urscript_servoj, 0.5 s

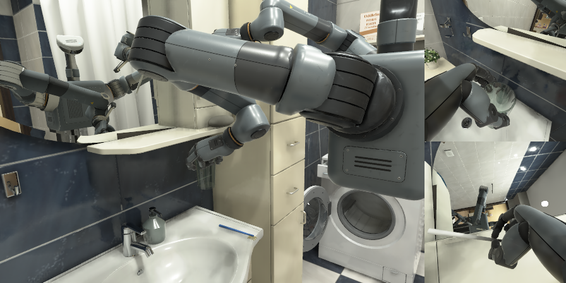R joints 103 75 -61 115 -126 64 -157, 588 -79 1465, 76 -28 -59, 60 66 46, 0, tips 18 35 108, 24 52 109, 6 45 64, -13 42 57. L joints 99 54 -96 124 -136 85 -10, 524 58 1148, 55 -37 -74, -56 -83 -1, 62, tips 17 -5 124, 27 -83 125, 6 -83 125, -14 -43 56. Torso joints 805. Camera -62 674 1395, 65 -73 -21, -75 -66 -5
servoj([1.7920, 1.3116, -1.0710, 1.9994, -2.1907, 1.1145, -2.7335]) # right
rq_move(255) # right
set_thumb([0.018, 0.035, 0.108]) # right
set_index([0.024, 0.052, 0.109]) # right
set_middle([0.006, 0.045, 0.064]) # right
set_ring([-0.013, 0.042, 0.057]) # right
servoj([1.7335, 0.9489, -1.6838, 2.1709, -2.3734, 1.4867, -0.1807]) # left
rq_move(91) # left
set_thumb([0.017, -0.005, 0.124]) # left
set_index([0.027, -0.083, 0.125]) # left
set_middle([0.006, -0.083, 0.125]) # left
set_ring([-0.014, -0.043, 0.056]) # left
set_torso([0.805])

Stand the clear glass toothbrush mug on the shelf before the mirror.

servoj([1.7925, 1.3108, -1.0711, 1.9985, -2.1906, 1.1156, -2.7340]) # right
rq_move(254) # right
set_thumb([0.019, 0.038, 0.107]) # right
set_index([0.024, 0.048, 0.106]) # right
set_middle([0.006, 0.045, 0.065]) # right
set_ring([-0.014, 0.042, 0.057]) # right
servoj([1.9298, 1.2552, -1.5769, 2.2037, -2.0927, 1.4226, -0.4869]) # left
rq_move(131) # left
set_thumb([0.018, -0.020, 0.124]) # left
set_index([0.026, -0.076, 0.125]) # left
set_middle([0.006, -0.076, 0.123]) # left
set_ring([-0.013, -0.043, 0.056]) # left
